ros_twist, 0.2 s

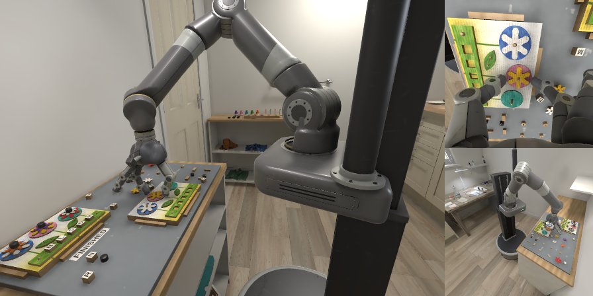R 489 216 61, 0 -1 -100, 94 33 0, 49, tips 0 -38 176, 30 123 158, 0 35 178, -30 124 158. Base. Camera -38 593 401, 52 -79 -32, -84 -54 -5

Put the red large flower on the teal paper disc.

twist: {linear: {x: 0.029, y: -0.019, z: 0.091}, angular: {x: 0.00, y: 0.00, z: -0.04}}
gripper: {position: 0.050}
thumb: {thumb_x: 0.000, thumb_y: 0.000, thumb_z: 0.000}
index: {index_x: 0.000, index_y: 0.005, index_z: -0.005}
middle: {middle_x: 0.000, middle_y: 0.000, middle_z: 0.000}
ring: {ring_x: 0.000, ring_y: 0.000, ring_z: 0.000}
cmd_vel: {linear: {x: 0.000, y: 0.000}, angular: {z: 0.00}}
